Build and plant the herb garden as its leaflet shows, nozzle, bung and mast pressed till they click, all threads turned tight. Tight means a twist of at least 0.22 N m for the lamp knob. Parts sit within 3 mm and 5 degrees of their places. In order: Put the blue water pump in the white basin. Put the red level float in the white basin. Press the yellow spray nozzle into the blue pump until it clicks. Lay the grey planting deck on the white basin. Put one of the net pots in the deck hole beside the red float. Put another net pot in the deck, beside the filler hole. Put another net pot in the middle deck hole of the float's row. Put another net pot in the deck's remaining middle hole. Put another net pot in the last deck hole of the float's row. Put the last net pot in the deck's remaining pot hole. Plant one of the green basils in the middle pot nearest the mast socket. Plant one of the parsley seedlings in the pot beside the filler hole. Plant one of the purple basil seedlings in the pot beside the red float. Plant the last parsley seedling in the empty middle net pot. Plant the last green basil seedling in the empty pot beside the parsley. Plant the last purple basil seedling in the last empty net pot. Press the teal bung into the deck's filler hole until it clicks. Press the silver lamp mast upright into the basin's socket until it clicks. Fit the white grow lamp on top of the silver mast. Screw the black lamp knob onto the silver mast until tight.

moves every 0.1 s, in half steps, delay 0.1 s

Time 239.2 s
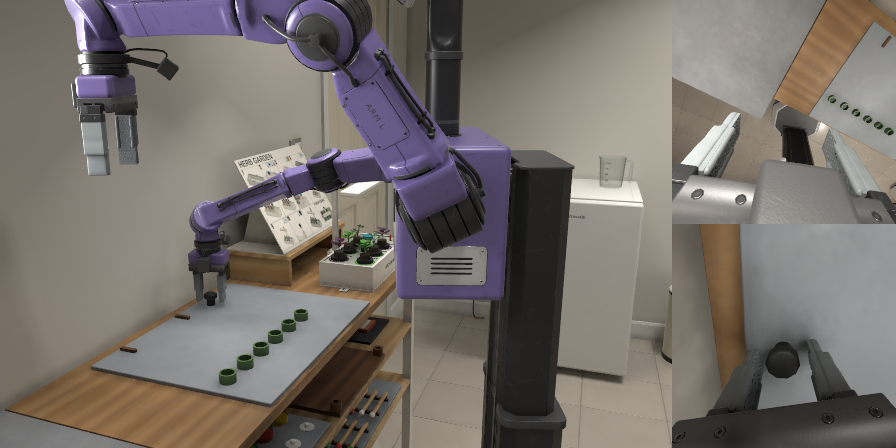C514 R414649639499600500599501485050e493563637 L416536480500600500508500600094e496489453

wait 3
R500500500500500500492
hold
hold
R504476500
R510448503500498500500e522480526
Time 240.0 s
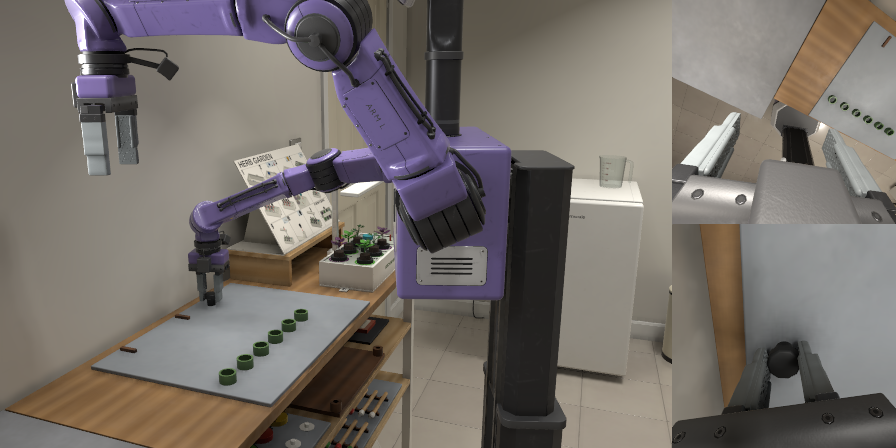C514 R414649639499600500599501485032e493563637 L416537480500600500508500600094e496489453

R533412513500494500500
R562386522500488500500
R596378537500478500500
R621384547500470500500
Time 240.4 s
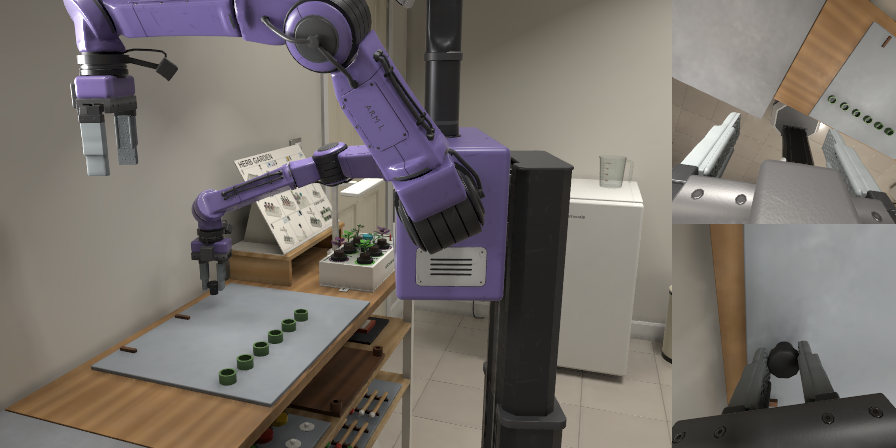C514 R419637641499600501599501489032e503556646 L416537479500600500508500600094e496489453

R636396558500462498500
R641404567500456498500
R640408576500452498500
R638410582500446498500
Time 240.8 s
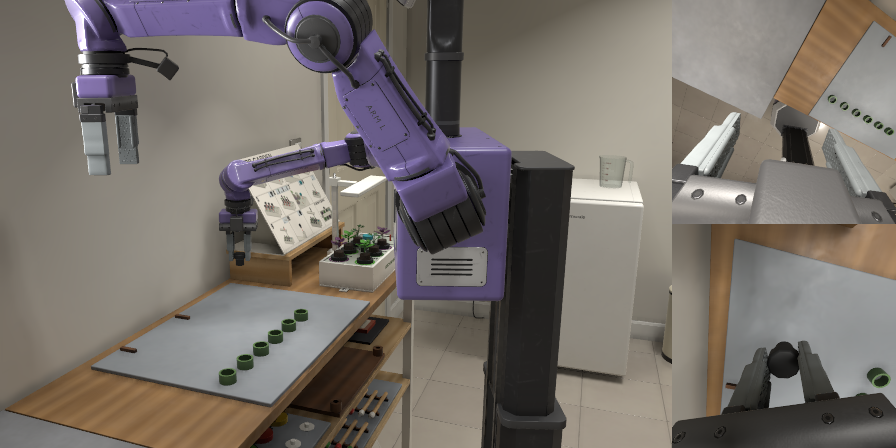C514 R438620650498600501600502508032e525551657 L416536480500600500508500600094e496489453

R635410588500442498500
R629408595500440498500
R624408601500438498500
R618408608500436496500e598506497
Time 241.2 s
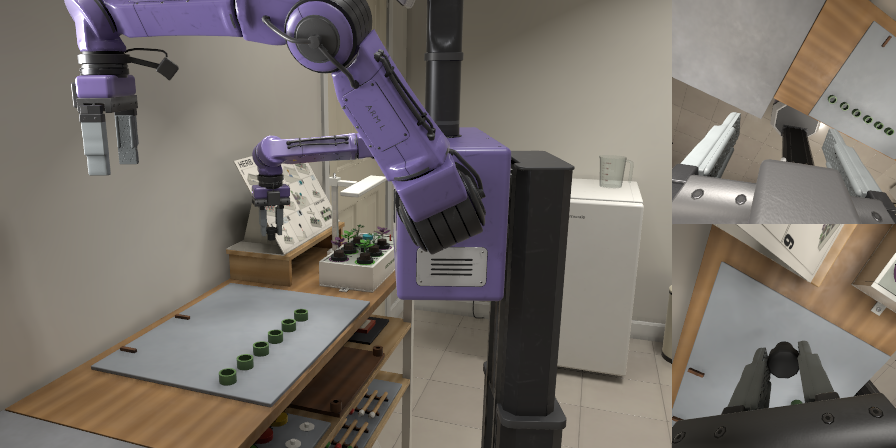C514 R456608661497600500595502532032e541551659 L416536480500600500508500600094e496489453

R613408614500436498500e580504495
R606408621500436498500
R600408627500438498500
R594408632500440498500
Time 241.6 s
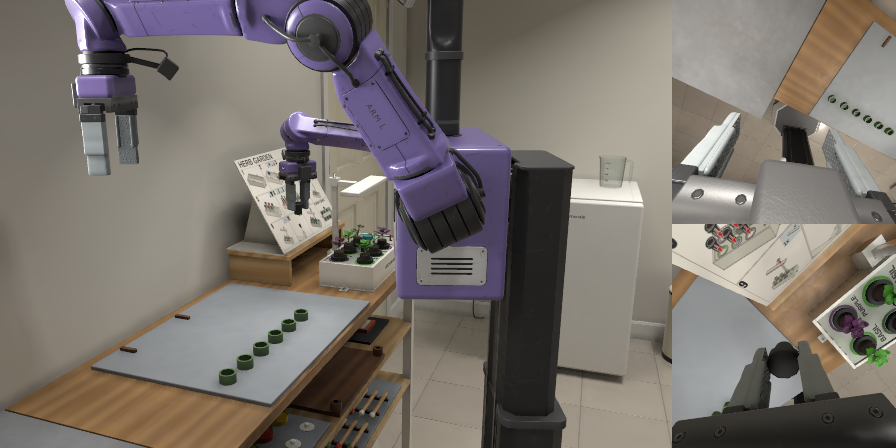C514 R475593680498600500577502564032e556552658 L416537479500600500508500600094e496489453

R587410637500444498500
R581412641500448500500
R574418646500454500500
R568430646502460500500
